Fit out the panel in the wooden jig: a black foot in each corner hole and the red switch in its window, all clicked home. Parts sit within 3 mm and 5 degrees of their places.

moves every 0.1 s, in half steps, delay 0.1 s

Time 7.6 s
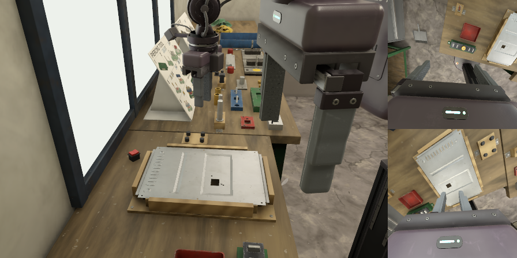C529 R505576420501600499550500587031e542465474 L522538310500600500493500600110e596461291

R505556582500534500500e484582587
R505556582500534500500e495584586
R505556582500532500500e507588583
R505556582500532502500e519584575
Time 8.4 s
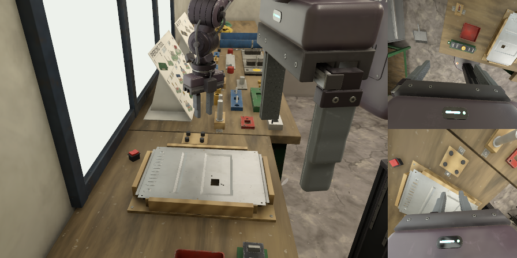C529 R506603457500600499586500551031e545500509 L522538310500600500493500600110e596461291

R503576544500534500500e511556519
R504574526500532502500e502546506
R501558510500526502500e498540502
R502538502500518500500
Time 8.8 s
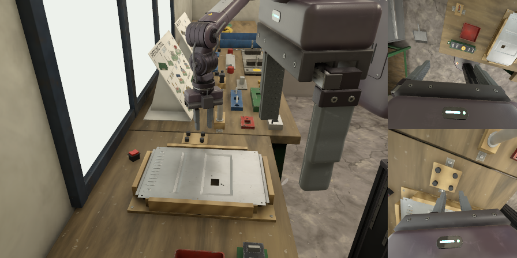C529 R507620466500600499596500528031e549513514 L522538310500600500493500600110e596461291

R502518498500508500500
R502504498500502502500
hold
hold
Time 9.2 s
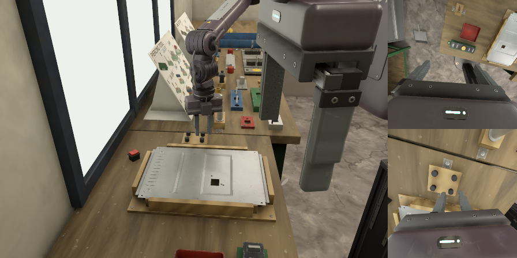C529 R506624466500600499598500522031e548516514 L522538310500600500493500600110e596461292

R502498498500500500500
hold
R500508498
R496528496
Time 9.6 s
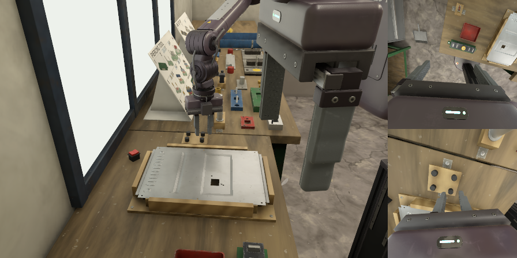C529 R506624465500600499598500522031e548516514 L522538310500600500493500600110e596461291

R496534496500500500469
R500520498
R502506500
hold
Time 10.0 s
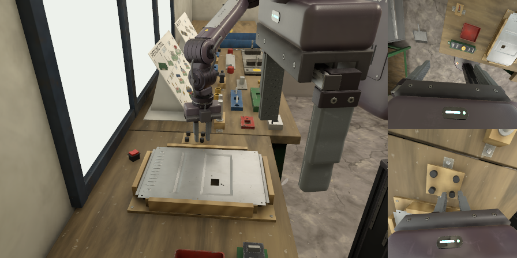C529 R506629465500600499598500522020e545518512 L522538310500600500493500600110e596461292

hold
hold
R502500500
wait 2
R502480500
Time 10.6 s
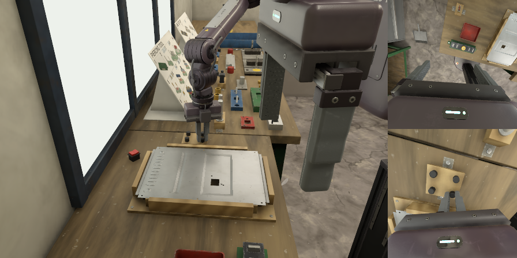C529 R506629465500600499598500522013e545518512 L522538310500600500493500600110e596461291

R504456496
R509434485
R516426467
R528444442
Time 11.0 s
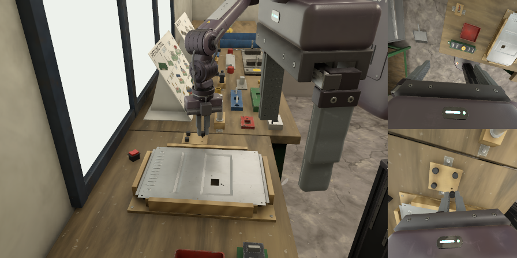C529 R506621463500600499598500522013e548516514 L522538310500600500493500600110e596461291

R537470418
R540488406e443492450
R542496402
R544500403
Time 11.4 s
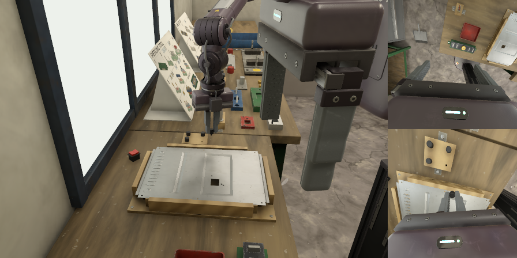C529 R513613447500600500598500522013e541513508 L522538310500600500493500600110e596461292

R544500405
R544498405
R544498405
R544500405e452506407
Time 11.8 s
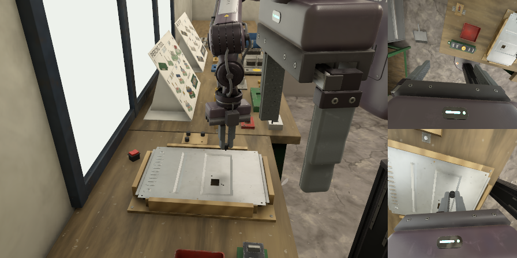C529 R523613425500600500598500522013e527515492 L522538310500600500493500600110e596461291

R542500404
R544500405e467500396
R542500406e475486392
R540502414
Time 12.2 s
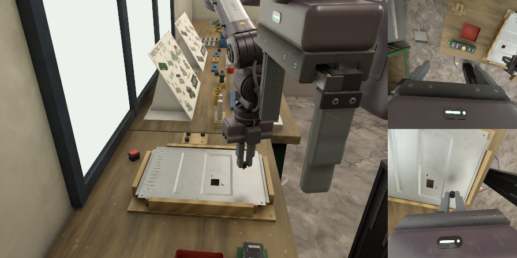C529 R532613403500600500598500522013e518516470 L522538310500600500493500600110e596461292

R535506426
R525518451
R513522477
R506514492
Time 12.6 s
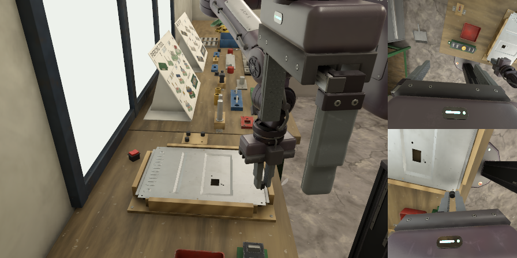C529 R539615387500600500598500522013e516517451 L522538310500600500493500600110e596461291

R502504500
hold
hold
hold
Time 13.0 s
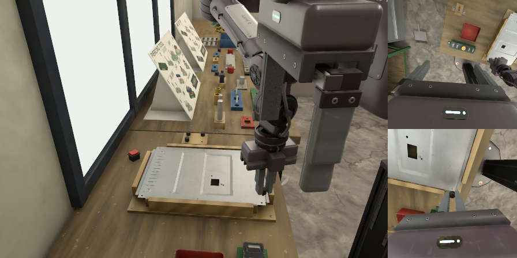C529 R539617386500600500598500522013e516519449 L522538310500600500493500600110e596461291

hold
R504498502
R504496504
hold
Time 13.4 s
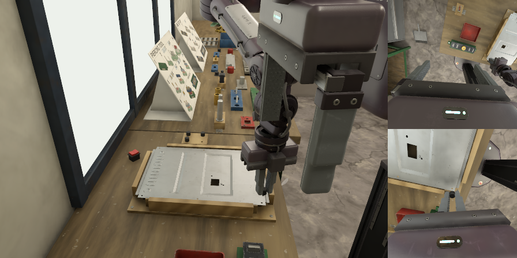C529 R540617386500600500598500522013e516519449 L522538310500600500493500600110e596461291

hold
hold
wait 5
R502514502
R500526502
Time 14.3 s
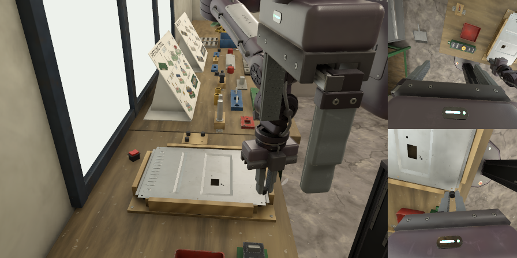C529 R540617386500600500598500522013e516518449 L522538310500600500493500600110e596461291

R500526502
R500520504
R502514502
R502510502
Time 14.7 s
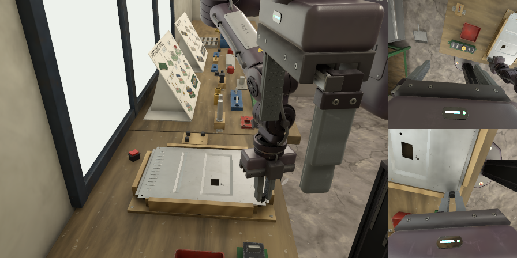C529 R539623386500600500598500522013e516522448 L522538310500600500493500600110e596461291

hold
hold
hold
R502508502
R502518502
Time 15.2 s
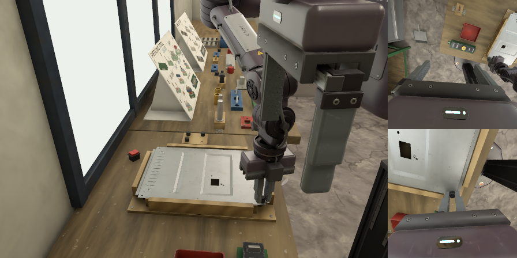C529 R539624386500600500598500522013e516522448 L522538310500600500493500600110e596461291

R502518502
R502522502
hold
R502522502
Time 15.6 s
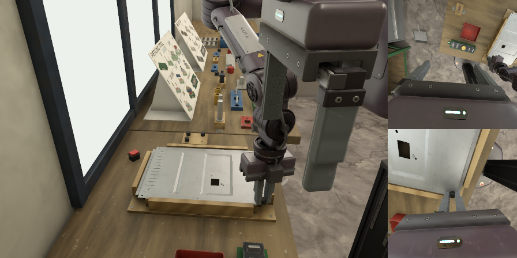C529 R539625386500600500598500522013e516523448 L522538310500600500493500600110e596460291

hold
hold
R502510502
R502502502498500500510
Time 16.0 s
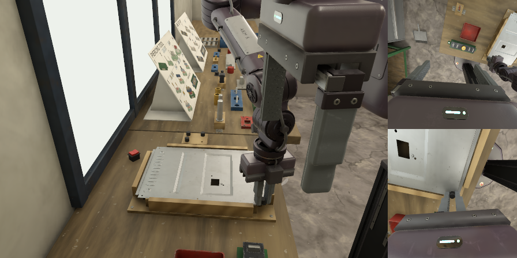C529 R539625386500600500598500522013e516523448 L522538310500600500493500600110e596461291

R502500502500500500507
hold
hold
hold
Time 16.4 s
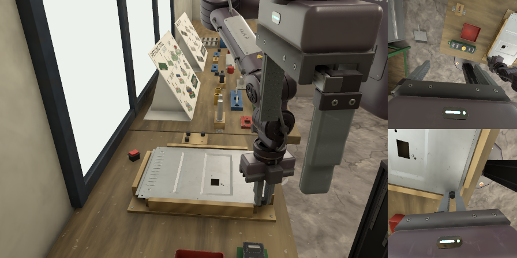C529 R539625386501600500598499522016e516523448 L522538310500600500492500600110e596461291

hold
R502496502
R502480504
R499462510498500500511
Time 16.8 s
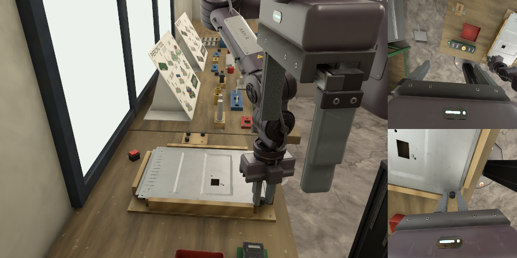C529 R539625386500600500598500522020e516523448 L522538310500600500493500600110e596461291

R490458533
R480462559
R473476580
R470492594
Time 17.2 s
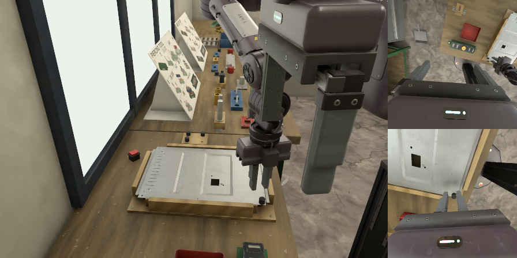C529 R537617393500600499598500522020e516517457 L522538310500600500493500600110e596461291

R468500596
R468500594
R468500594502500500500e535480586
R468500594
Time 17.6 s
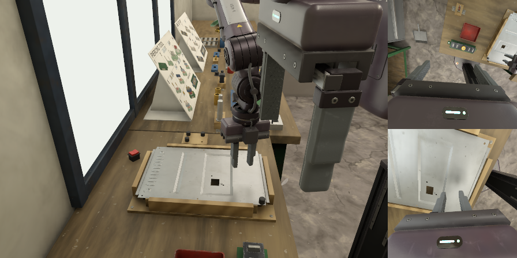C529 R529616414501600499598500522031e521514480 L522538310500600500493500600110e596461291

R468500594
R468500594
R466498596
R468498596
